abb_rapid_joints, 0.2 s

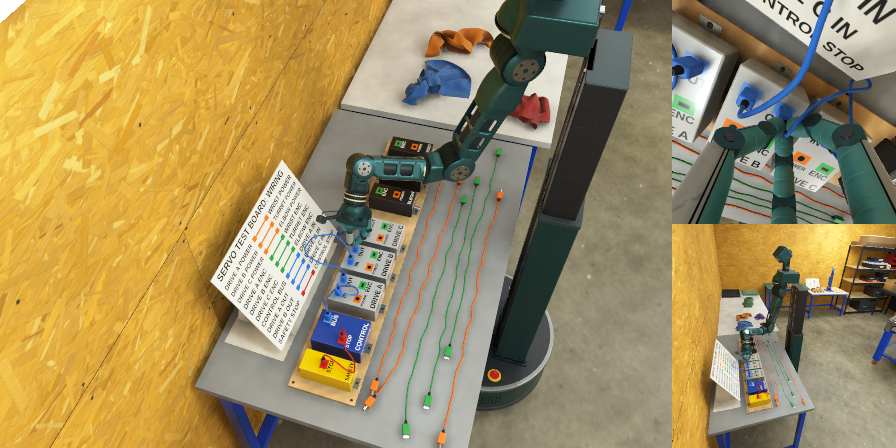R joints -28 14 92 35 -86 122, 409 250 123, 0 0 -100, 1 -100 0, 2, tips 0 -8 153, 10 6 150, -7 4 154. Torso joints 825. Base. Camera 43 1266 1556, 24 -58 -78, -94 -32 -5
MoveAbsJ [-28.5,13.6,92.3,34.7,-85.6,121.6], vmax, fine, tool0;
g_MoveTo 2.2;
Set_thumb [0.0,-7.9,153.4];
Set_index [10.3,6.0,150.3];
Set_middle [-7.2,4.2,153.8];
Set_torso [824.9];
Set_base [0.0,0.0,0.0];

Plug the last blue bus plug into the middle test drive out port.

MoveAbsJ [-28.5,13.5,91.9,34.7,-85.2,121.3], vmax, fine, tool0;
g_MoveTo 0.0;
Set_thumb [0.0,-0.5,149.5];
Set_index [7.1,3.7,149.2];
Set_middle [3.6,-1.7,148.2];
